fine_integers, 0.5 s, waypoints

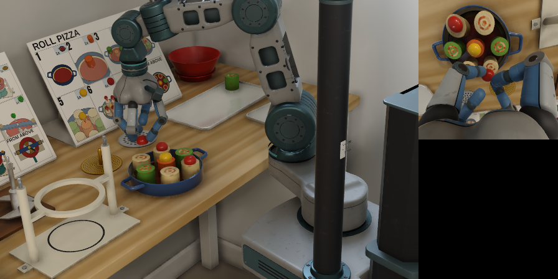R 505 177 110, 0 0 -100, 75 66 0, 20, tips 0 -19 157, 21 0 125, 0 20 159, -21 0 125. Camera -734 980 812, 70 -57 -44, -65 -76 -5
50507,17707,11014,13008,28593,-67,1990,0,-1923,15729,2080,0,12463,0,1967,15875,-2082,0,12464

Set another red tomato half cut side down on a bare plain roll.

50486,18299,11017,13001,28609,35,543,0,-1234,15410,2088,0,12455,0,684,15313,-2088,0,12455
